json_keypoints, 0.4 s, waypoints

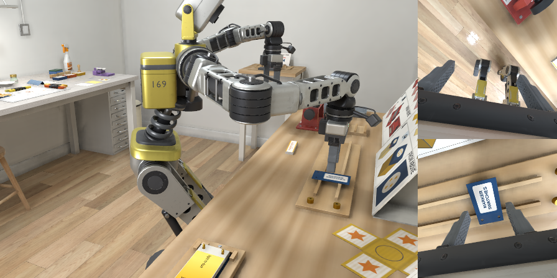R 371 -403 62, -1 0 -100, -56 -83 0, 63. L 375 150 167, 0 0 -100, 0 -100 0, 110. Base. Camera -98 -1232 435, 15 93 -33, 99 -16 1
{"right": {"points": [371.9, -402.6, 181.7, 394.3, -368.2, 61.6, 348.0, -437.4, 61.9]}, "left": {"points": [375.4, 149.7, 287.2, 375.5, 84.7, 167.2, 375.4, 214.7, 167.2]}, "base": [0.0, 0.0, 0.000]}

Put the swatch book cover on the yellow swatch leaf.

{"right": {"points": [372.7, -403.0, 147.2, 395.3, -368.2, 27.2, 349.5, -437.7, 27.3]}, "left": {"points": [375.2, 149.7, 287.4, 375.3, 84.6, 167.4, 375.1, 214.6, 167.4]}}
